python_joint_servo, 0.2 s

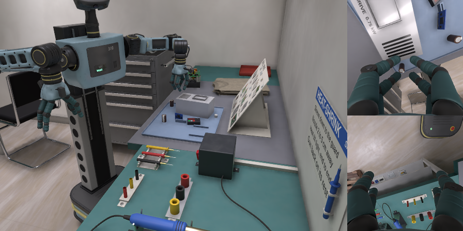R joints 13 100 -2 111 -76 97 111, 380 -424 219, 0 0 -100, 0 100 0, 112, tips 19 -66 131, 19 66 131, -19 66 131, -19 -66 131. L joints 76 72 -72 125 91 -97 135, 382 266 138, -4 -1 -100, -12 -99 1, 16, tips 18 16 131, 19 -16 131, -19 -16 131, -19 16 131. Torso joints 655. Base. Camera 1188 -839 602, -55 72 -42, 80 60 -2
right.servo_j([0.230, 1.749, -0.030, 1.945, -1.333, 1.693, 1.936])
right.gripper.move(0.112)
right.move_thumb(0.019, -0.066, 0.131)
right.move_index(0.019, 0.066, 0.131)
right.move_middle(-0.019, 0.066, 0.131)
right.move_ring(-0.019, -0.066, 0.131)
left.servo_j([1.333, 1.256, -1.262, 2.178, 1.589, -1.696, 2.360])
left.gripper.move(0.016)
left.move_thumb(0.018, 0.016, 0.131)
left.move_index(0.019, -0.016, 0.131)
left.move_middle(-0.019, -0.016, 0.131)
left.move_ring(-0.019, 0.016, 0.131)
torso.move(0.655)
base.move(0.000, 0.000, 0.000)

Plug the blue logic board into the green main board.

right.servo_j([0.234, 1.747, -0.033, 1.944, -1.334, 1.694, 1.935])
left.servo_j([1.349, 0.972, -1.319, 2.006, 1.511, -1.685, 2.585])
left.move_index(0.019, -0.017, 0.131)
